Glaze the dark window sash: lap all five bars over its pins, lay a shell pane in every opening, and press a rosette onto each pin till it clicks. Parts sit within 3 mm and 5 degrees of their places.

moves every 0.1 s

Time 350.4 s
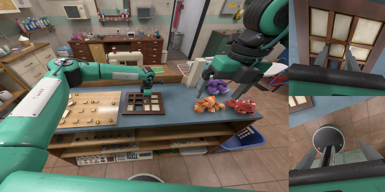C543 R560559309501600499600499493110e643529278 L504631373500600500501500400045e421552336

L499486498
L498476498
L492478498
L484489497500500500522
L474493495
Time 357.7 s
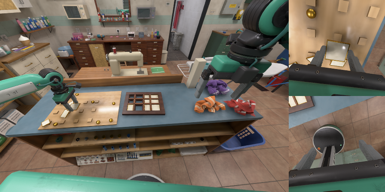C543 R560559309501600499600499493110e643529279 L391620350500600500507500400056e342555269

L558497503500501499500e514488535
L559497503e518488539
L559498504e521489541
L558499504500501500500e524490542
L558500504e527490542
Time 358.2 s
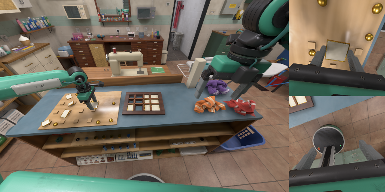C543 R560560309501600499600499493110e643529279 L421620352500600500505500400056e352549288

L558500504e531492543
L558501504501501499500e533493541
L557502504
L557502503500501500500
L558502504500501500500
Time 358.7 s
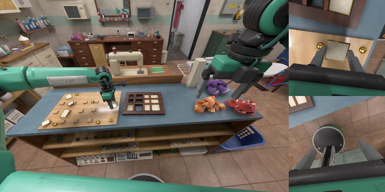C543 R560559309501600499600499493110e643529279 L451621354499600500504500400056e369546310

L558503504e544498536
L557505504500501499500e546499533
L557505503e546502530
L550505503e543504525
L542505503501501499500e537503519
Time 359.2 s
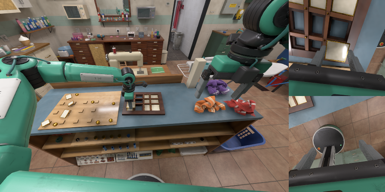C543 R560560309501600499600499493110e643529278 L479624357500600500503500400056e392546326

L533505502
L525505501
L516503500
L509503500500500500500
hold
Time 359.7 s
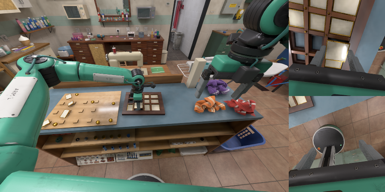C543 R560559309501600499600499493110e643529278 L490626358500600500502500400056e403547331

hold
hold
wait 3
L498500499
hold
hold
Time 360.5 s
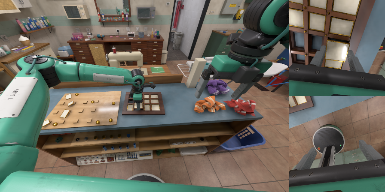C543 R560559309501600499600499493110e643529278 L489627358500600500502500400056e403547331

L499499499
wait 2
L499502499
L499506499
L499507499
L500506499
